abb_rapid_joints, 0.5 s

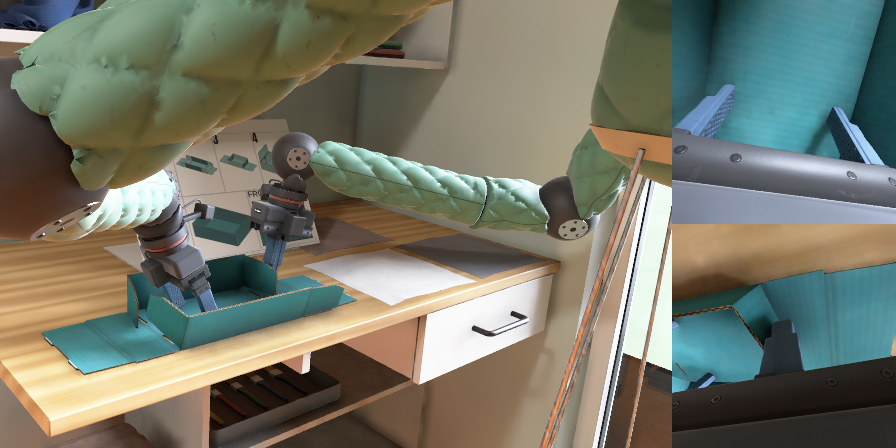R joints 28 15 -47 93 38 -91 55, 708 35 839, 3 21 -98, -12 -97 -21, 0. L joints 41 47 -69 96 75 -63 -57, 689 213 818, -5 -38 -93, -99 12 0, 101. Torso joints 886. Base. Camera -84 812 1221, 62 -74 -25, -75 -65 7
T_ROB_R: MoveAbsJ [28.3,15.5,-47.2,93.0,37.7,-90.7,54.7], vmax, fine, tool0;
T_ROB_R: g_MoveTo 0.0;
T_ROB_L: MoveAbsJ [41.2,47.5,-69.1,96.1,75.3,-63.3,-56.9], vmax, fine, tool0;
T_ROB_L: g_MoveTo 100.6;
Set_torso [885.5];
Set_base [0.0,0.0,0.0];

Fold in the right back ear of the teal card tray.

T_ROB_R: MoveAbsJ [29.8,11.6,-48.4,89.6,36.3,-90.6,55.6], vmax, fine, tool0;
T_ROB_L: MoveAbsJ [41.1,47.3,-69.3,95.7,75.2,-63.4,-56.9], vmax, fine, tool0;
T_ROB_L: g_MoveTo 101.1;
